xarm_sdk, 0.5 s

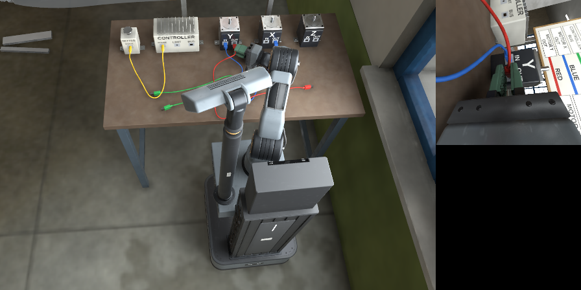R 578 36 901, 53 85 -2, 2 1 100, 12. Base. Camera -526 281 2163, 45 -7 -89, -11 -99 3
arm.set_servo_cartesian([578.5, 36.0, 900.8, 91.0, -0.6, 148.1])
arm.set_gripper_position(106)
base.move(0.0, 0.0, 0.0)

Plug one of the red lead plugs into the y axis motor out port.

arm.set_servo_cartesian([591.3, 35.4, 900.9, 91.0, -0.6, 148.0])
arm.set_gripper_position(0)
